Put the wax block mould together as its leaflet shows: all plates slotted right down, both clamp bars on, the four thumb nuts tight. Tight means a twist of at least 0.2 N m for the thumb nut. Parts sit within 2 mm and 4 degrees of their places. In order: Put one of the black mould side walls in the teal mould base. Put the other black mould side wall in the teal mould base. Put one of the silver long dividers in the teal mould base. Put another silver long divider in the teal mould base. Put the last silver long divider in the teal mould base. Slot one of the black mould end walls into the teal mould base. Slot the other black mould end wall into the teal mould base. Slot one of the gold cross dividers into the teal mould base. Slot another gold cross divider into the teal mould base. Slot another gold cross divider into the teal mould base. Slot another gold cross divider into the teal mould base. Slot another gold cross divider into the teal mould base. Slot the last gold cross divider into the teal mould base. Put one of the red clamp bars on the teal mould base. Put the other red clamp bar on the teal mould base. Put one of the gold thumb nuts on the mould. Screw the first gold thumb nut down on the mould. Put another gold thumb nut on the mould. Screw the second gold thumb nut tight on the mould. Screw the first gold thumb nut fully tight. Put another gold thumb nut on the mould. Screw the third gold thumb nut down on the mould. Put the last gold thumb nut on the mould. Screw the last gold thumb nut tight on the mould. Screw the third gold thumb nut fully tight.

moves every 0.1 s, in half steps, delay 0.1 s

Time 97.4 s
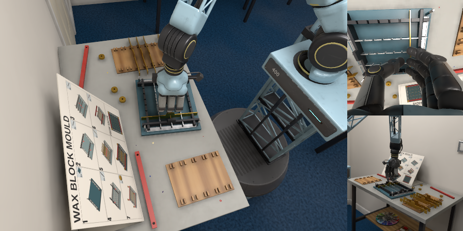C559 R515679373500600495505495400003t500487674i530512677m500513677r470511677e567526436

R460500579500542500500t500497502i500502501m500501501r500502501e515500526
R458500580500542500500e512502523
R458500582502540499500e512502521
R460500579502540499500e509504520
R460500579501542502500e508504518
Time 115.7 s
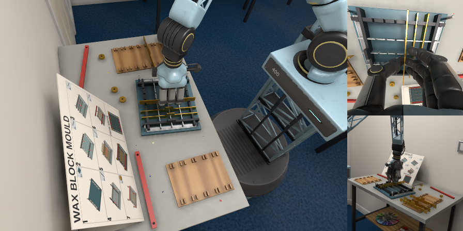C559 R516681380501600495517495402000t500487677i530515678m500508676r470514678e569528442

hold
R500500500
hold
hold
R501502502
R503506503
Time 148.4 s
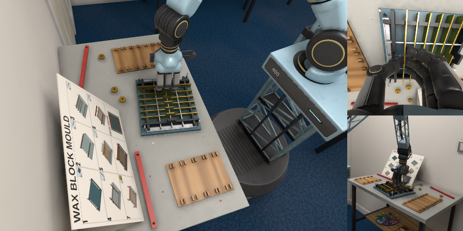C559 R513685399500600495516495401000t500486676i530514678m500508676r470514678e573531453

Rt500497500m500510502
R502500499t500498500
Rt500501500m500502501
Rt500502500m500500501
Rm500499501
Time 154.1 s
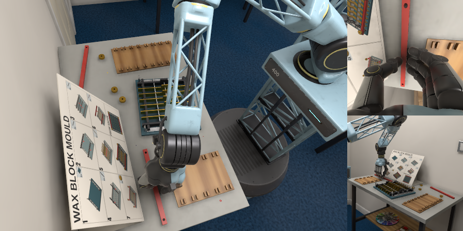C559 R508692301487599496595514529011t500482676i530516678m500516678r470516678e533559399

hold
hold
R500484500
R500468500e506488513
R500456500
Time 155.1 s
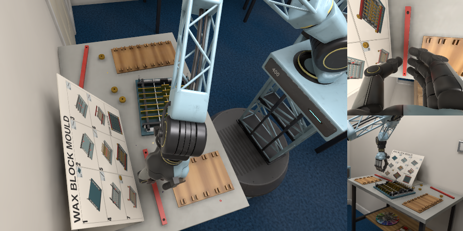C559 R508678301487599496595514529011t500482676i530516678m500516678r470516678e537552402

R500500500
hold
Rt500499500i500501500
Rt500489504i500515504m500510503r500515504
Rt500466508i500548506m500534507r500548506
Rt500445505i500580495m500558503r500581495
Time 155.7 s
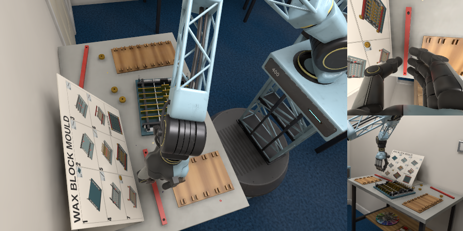C559 R508677301487599496595514529015t500480677i530520679m500518679r470519679e538551402

Rt500441497i500582481m500560496r500582481
Rt500454493i500552480m500542493r500552480
Rt500474493i500524486r500524486
Ri500515489r500514490
Rt500494498i500512491r500511491
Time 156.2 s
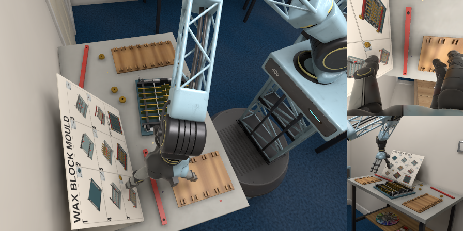C559 R508677301487599496595514529152t500413678i530613666m500588679r470613666e538551402

Rt500498499m500499500
R498502501501500496500t500504499m500495499
R497504499501500491500t500508499m500492499
R497504499502500493500t500509499m500491499
Rt500510500m500491500
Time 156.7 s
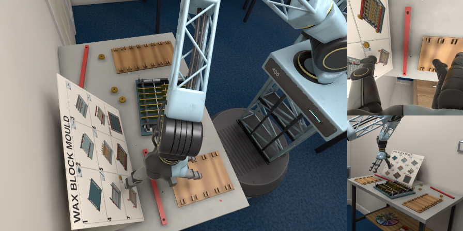C559 R508677301490599496595510529148t500413677i530624658m500584678r470624657e537553403

Rt500509500m500490500
R498502501501500497500t500508500m500490500
R496508499502500489500t500506499m500489500
R494512500504498482500t500506499m500489500
R494508500504498486500t500507500m500489500
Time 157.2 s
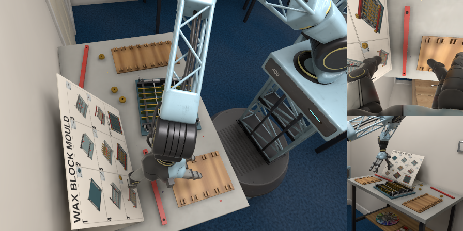C559 R508678301495600498596506529120t500426676i530624658m500569678r470624657e535556402

R497504499502500495500t500508500m500489500
R497510499502500495500t500508500m500489500e489520493
R496520499503500490500t500509500m500488500e484532495
R496518499t500509500m500488495e488526496
R500508500t500509500m500488490
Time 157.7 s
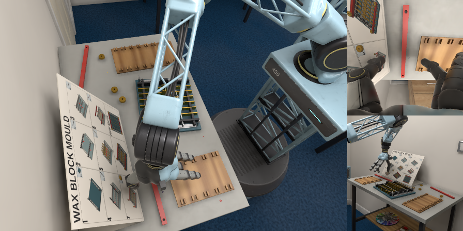C559 R506682301505600500595496530092t500436676i530624658m500551678r470624657e531563401

R502518499t500509500m500489486
R498536501t500509500m500491487
R498536501t500509498m500491492
R500522500t500510493m500490497
R500512500500500500500t500511488m500490499
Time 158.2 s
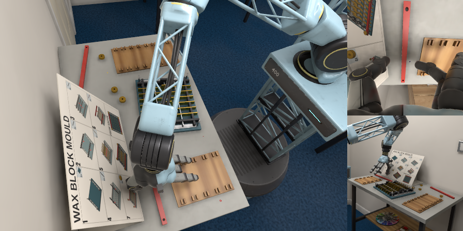C559 R506688301505600501595495530061t500449676i530624658m500533661r470624657e529567400

R500508500t500511484m500490499
R500506500t500510488m500495500
Rt500509493m500495500
Rt500507498m500496500
Rt500506500
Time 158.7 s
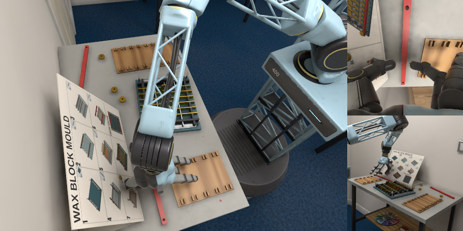C559 R506690301505600501595495530032t500466658i530624658m500521660r470624657e529568400

Rt500505501
Rt500506501
Rt500505500
Rt500505500
Rt500505499
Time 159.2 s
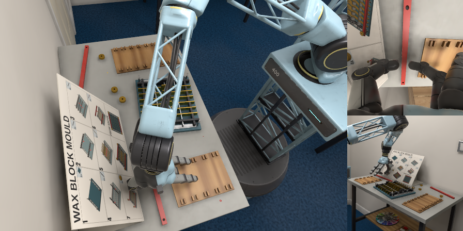C559 R506690301505600501595495530020t500475658i530624658m500518660r470624657e529568400

Rt500501499i500500499m500497499r500499501
Rt500501500i500501499m500500501r500501500
Rm500499500
Rt500502500m500501500
Rt500502500i500504496m500501500
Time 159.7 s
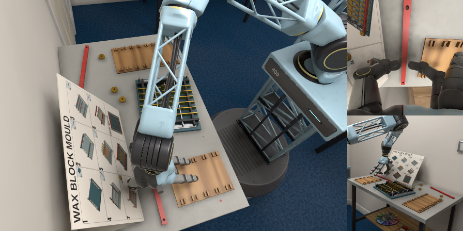C559 R506690301505600501595495530016t500478658i530622659m500517660r470624657e529568400

R500502500i500503497
R500514500i500503497
R500528500
R500534500e490524495
R502532499e490522497
R501524502e495514498
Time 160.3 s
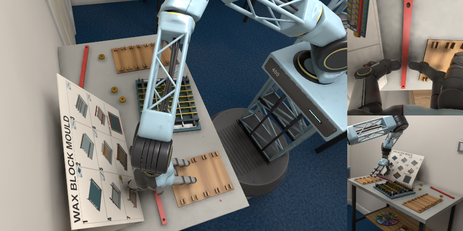C559 R506695301506600501595494530015t500479658i530622659m500518660r470624658e528571399

R501514502e497508497
R500506500
R500504500
hold
hold
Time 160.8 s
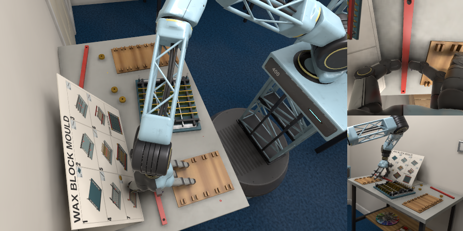C559 R506699301505600501595495530015t500479658i530622659m500518660r470624658e527574398

hold
Rt500503500i500503498m500497500
Rt500505500m500495500
Rt500502500m500499500
Rt500501499i500499500m500497498r500500499
Rt500502498i500495504m500496497r500498502
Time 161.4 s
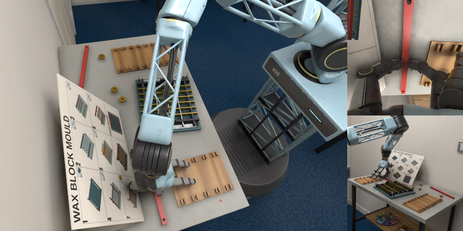C559 R506699301505600501595495530011t500482658i530624657m500516660r470624658e527574398

Rt500503498i500494505m500495497r500497503
Rm500496499r500498502
R500500500i500495504
R500498500i500494504r500498501
R500496500i500494504
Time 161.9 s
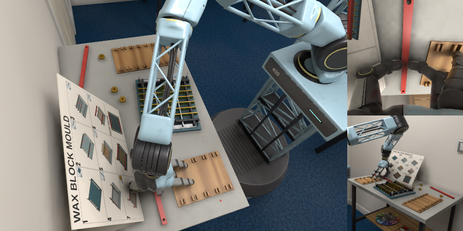C559 R506699301505600501595494530009t500482657i530618662m500515659r470619662e527573398

R500492500t500503499i500495504m500495498
R500488500t500504499r500502498
R500482500500498500500t500504498i500495504m500494497r500502498
R500476500t500505498i500493504m500493497r500502498
R500466500t500505497i500494504m500492496r500502499
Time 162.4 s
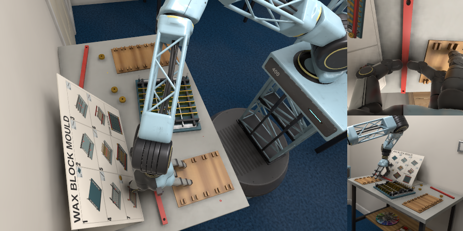C559 R506696301506600501595494530009t500483658i530611668m500514660r470611668e527572399

R500454500t500506497i500493504m500491496r500502499
R501436502i500492505r500500499e513470514
R498426511i500493504r500498501e517466524
R490442546500502500500t500505497i500494503m500492496r500498501e520466546
R484468577500504500500i500496502e521472567
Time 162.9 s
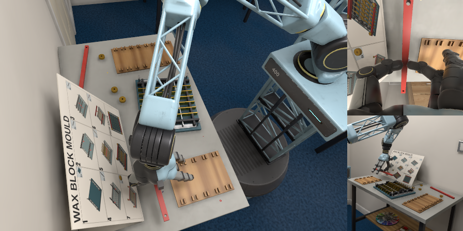C559 R506681303505600501595495530008t500483658i530600674m500514661r470606672e531564402

R479488600499506498500i500496502m500493496r500503498e521480579
R478496607501506497500t500504498i500497501e522484581
R476500610502506499500m500494497e524488583
R478500609502506499500e526490582
R478500609499506498500i500501500r500504497
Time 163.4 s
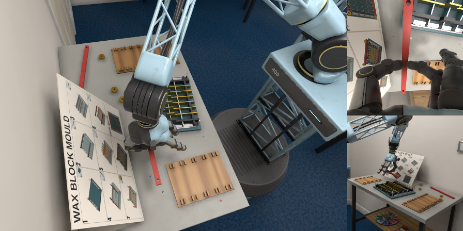C559 R500679330505600501597495525008t500483658i530595676m500514661r470604673e537559422

R478500609499504498500i500502499r500505497
R476500610502506499500e534494573
R478498609502506499500e534496569
R478498607502506499500i500502499r500504497e535496566
R478500603e533498560
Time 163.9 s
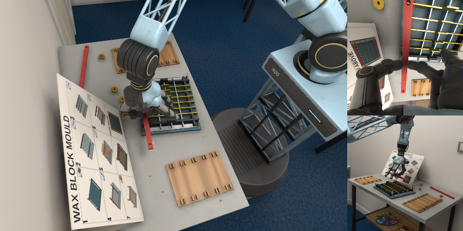C559 R495679359506600500598494520008t500483658i530597675m500514661r470608670e546557443

R481502587500504500500i500502499
R485504568500504500500
R492506543m500495497
R496508520502502499500
R499510509
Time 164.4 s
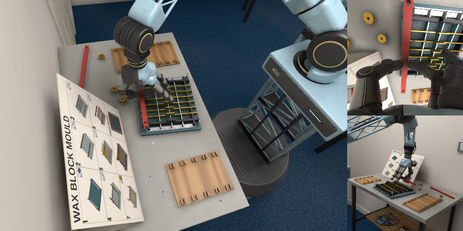C559 R491680378506600500598494517008t500483658i530599674m500514661r470606672e553557456

R499508504
R499504503
R500502500
hold
R500500500
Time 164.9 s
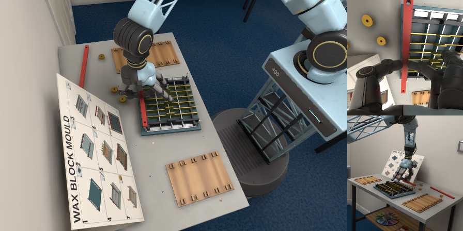C559 R491682379507600501598493517008t500483658i530599674m500515661r470606672e552558456

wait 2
R501506497
R501514497500502500500
R501514497
R500510500
R500510500
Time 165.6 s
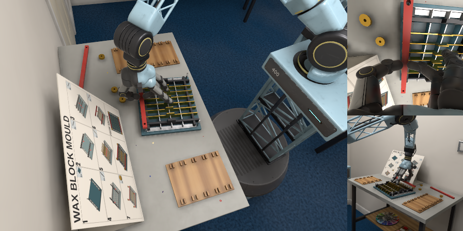C559 R491684379507600501598493516008t500483658i530599674m500515661r470606672e551559455

R500514500e495512504
R500514500e495514504
R502512499
R502506499
hold
